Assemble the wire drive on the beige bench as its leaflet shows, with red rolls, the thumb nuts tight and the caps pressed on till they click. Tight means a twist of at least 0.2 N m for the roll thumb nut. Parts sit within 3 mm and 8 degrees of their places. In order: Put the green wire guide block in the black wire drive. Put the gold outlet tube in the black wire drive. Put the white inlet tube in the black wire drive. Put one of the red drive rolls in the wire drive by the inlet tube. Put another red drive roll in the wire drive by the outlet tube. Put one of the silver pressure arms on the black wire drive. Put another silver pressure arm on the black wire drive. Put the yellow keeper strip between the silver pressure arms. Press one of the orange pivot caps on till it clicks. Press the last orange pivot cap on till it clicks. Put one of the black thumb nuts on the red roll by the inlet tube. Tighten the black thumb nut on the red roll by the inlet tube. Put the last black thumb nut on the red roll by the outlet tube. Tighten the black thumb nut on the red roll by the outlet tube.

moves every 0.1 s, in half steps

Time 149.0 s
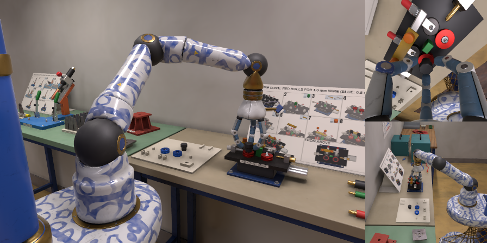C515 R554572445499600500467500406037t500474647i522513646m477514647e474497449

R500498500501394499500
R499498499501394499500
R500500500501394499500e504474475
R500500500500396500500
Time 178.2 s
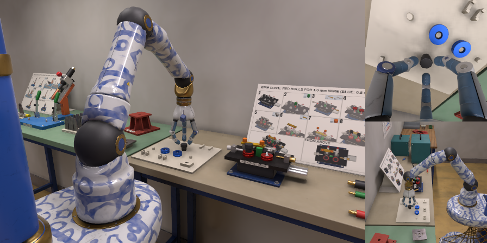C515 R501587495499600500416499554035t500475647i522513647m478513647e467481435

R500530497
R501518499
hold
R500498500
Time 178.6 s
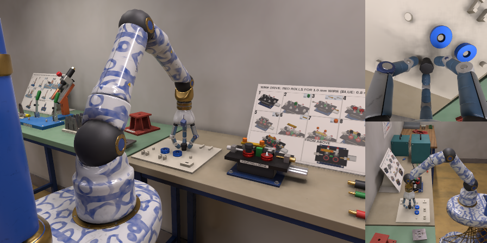C515 R501590495499600500416499554035t500475647i522513647m478513647e468482436

Rt500504500i498498500m503499500
Rt500506500i496497500m505497500
Rt500506500i496497500
Rt500506500i495498500m505497500
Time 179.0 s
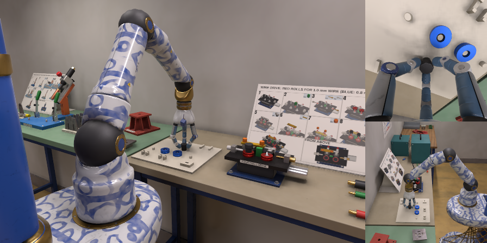C515 R501590495499600500416500554026t500480647i519511647m482511647e468482436

Rt500506500i495498500m505497500
Rt500501500i495497500m501500500
Rt500505498i494496497m507496497
Rt500510495i488493493m513492493
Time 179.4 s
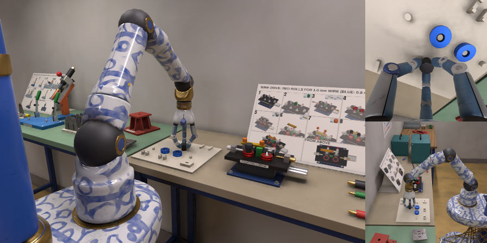C515 R501590495499600500416499554022t500482647i517510647m483510647e468482436

Rm513492493
Rt500510495
hold
hold
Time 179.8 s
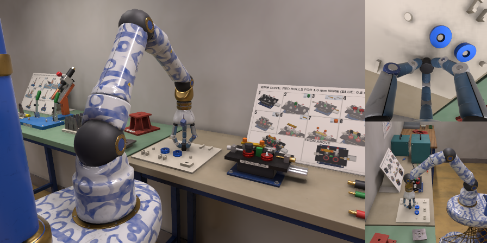C515 R501590495499600500416500554021t500483647i516510646m484510647e468482436

R500484500501500499500
R503462497503498497500
R512438486513492494500
R527420473522484488500
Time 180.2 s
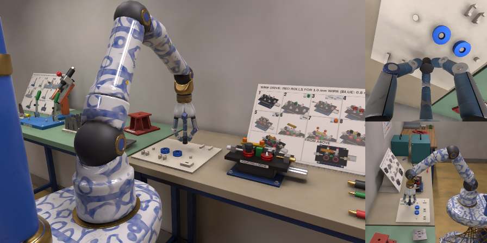C515 R502582494502600505414499552021t500483647i516510646m484510647e466478430

R551416452528478480500
R568426436530474473500
R580442425523470469500
R588456418513466467500
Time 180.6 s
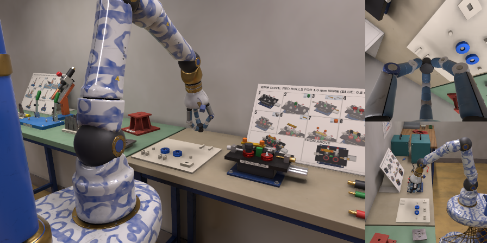C515 R519565479519594528405510531021t500483647i516510646m484510647e463467407

R592468420502466469500i489493494m513492493
R596476419490466474500t500511495i487492493m515491492
R595484420478466485500t500512494i485491492m516491491
R598490420471466494500m517490490
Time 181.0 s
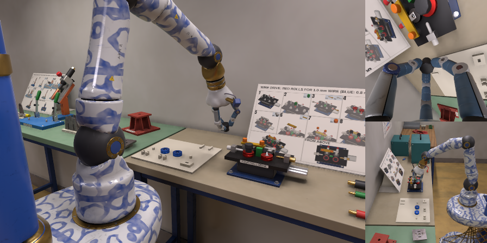C515 R540560461526593525403526504020t500483646i516509646m484510647e464466400

R600498420467466508500t500513494
R599504421465468518500
R593512427469472522500
R581522435475476523500e605546515
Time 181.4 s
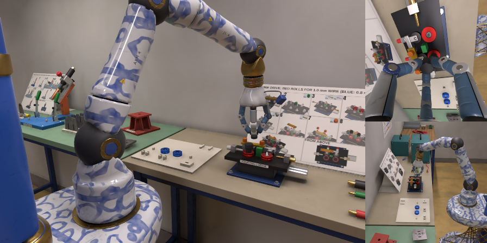C515 R558561446511599509403513479020t500483646i517509646m484510646e481472408

R562530449483484520500e599542484
R540538467491492514500e573534477
R518532484497496506500e538520485
Re513506494
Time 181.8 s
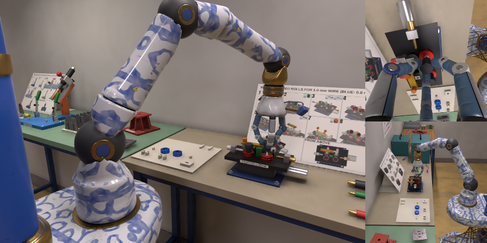C515 R567569437499600501405499470020t500483646i517509646m484510646e497480405

hold
hold
hold
R500502500
R500508500499500499500
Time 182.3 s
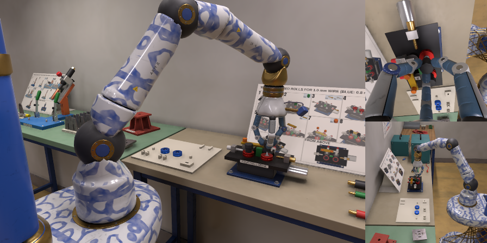C515 R567569437500600501405500470020t500483646i517509646m484510646e497479404

R500510500
R499510501
R500510500
R500510500
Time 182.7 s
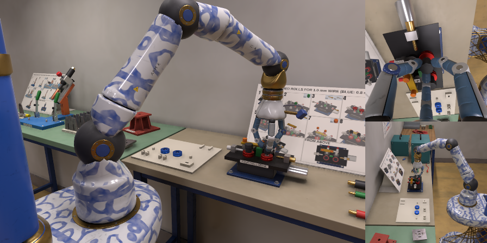C515 R567571437500600500405500470020t500483646i517509646m484510646e498480405

R500508500
hold
R500500500
Ri484492491m516489491
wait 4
R500502500500514500500t500515493i482490490m518488489
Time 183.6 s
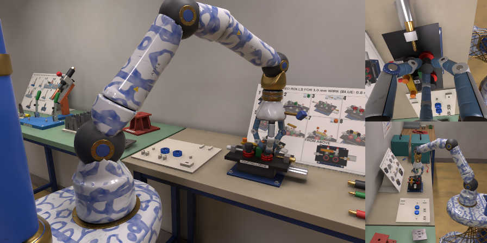C515 R567572437500600500405500470020t500483646i516509646m484510646e498480405

R500502500500534500500t500516492i480489488m520487487
R500502500499564501500i479489488m521486487
R500502500499590501500
R501502501500602500500
